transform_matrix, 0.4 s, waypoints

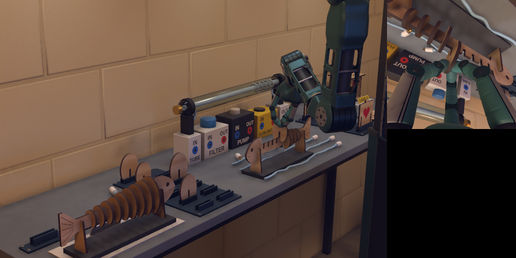R 108 -374 146, 22 -30 -93, 79 61 -1, 0, tips 0 -13 153, 5 3 151, -5 3 150. Base. Camera 781 1484 711, -20 -94 -29, -98 20 0
matrix: -0.567 0.795 0.216 0.108 0.737 0.607 -0.297 -0.374 -0.367 -0.010 -0.930 0.146; gripper: 0.000; thumb: 0.000 -0.013 0.153; index: 0.005 0.003 0.151; middle: -0.005 0.003 0.150
base: 0.000 0.000 0.000

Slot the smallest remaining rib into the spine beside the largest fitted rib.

matrix: -0.568 0.795 0.216 0.108 0.738 0.607 -0.294 -0.374 -0.364 -0.007 -0.931 0.120; gripper: 0.043; thumb: 0.000 0.022 0.127; index: -0.029 -0.017 0.114; middle: 0.029 -0.017 0.115
